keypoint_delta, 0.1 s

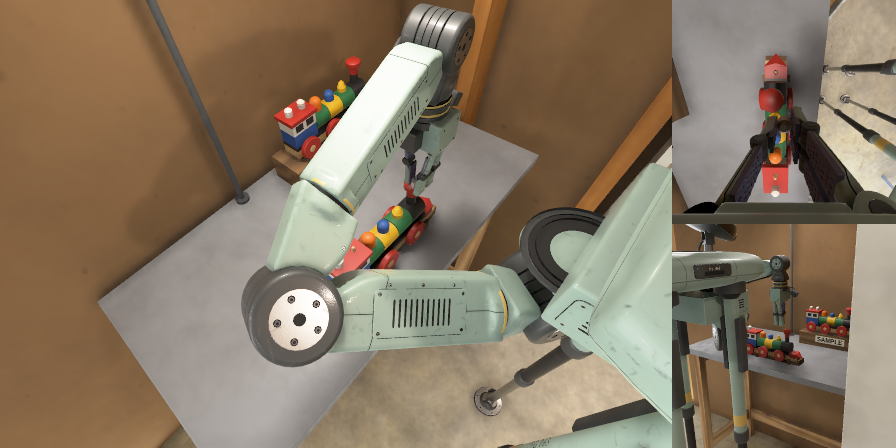R 104 473 437, 0 100 1, 73 0 -69, 16. Base. Camera 667, -7 81 59, 100 9 0

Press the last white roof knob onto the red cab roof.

R451508458504501494493500504 B500500500
